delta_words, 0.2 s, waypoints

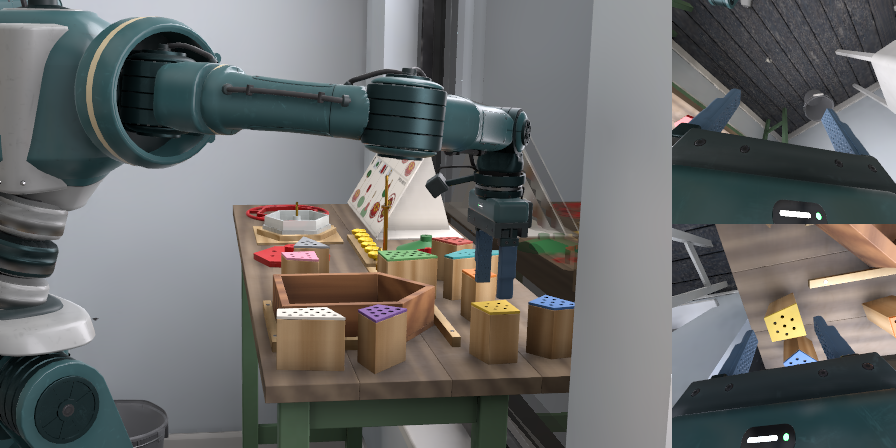R 222 354 1362, -1 100 0, -20 0 98, 76. L -538 200 1912, 0 100 0, -71 0 70, 110. Base. Camera 1305, 0 20 98, 100 -1 0

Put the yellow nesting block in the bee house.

R down 19 away 1 tipaway 0 L right 0 B500500500
